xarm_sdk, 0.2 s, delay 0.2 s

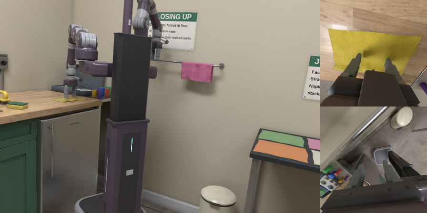R 173 -387 1272, 0 0 -100, -100 0 0, 53. L 497 131 939, -1 0 -100, 47 -88 -1, 71. Base. Camera -1432 775 1270, 78 -61 -18, -60 -80 9
right.set_servo_cartesian([172.7, -387.1, 1271.8, 179.8, 0.1, -89.9])
right.set_gripper_position(479)
left.set_servo_cartesian([496.5, 131.1, 939.5, -179.6, 0.2, 27.8])
left.set_gripper_position(638)
base.move(0.0, 0.0, 0.0)

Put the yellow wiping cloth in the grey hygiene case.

right.set_servo_cartesian([173.5, -387.1, 1272.2, 179.8, 0.1, -89.9])
left.set_servo_cartesian([496.8, 132.5, 937.3, -179.6, 0.2, 27.8])
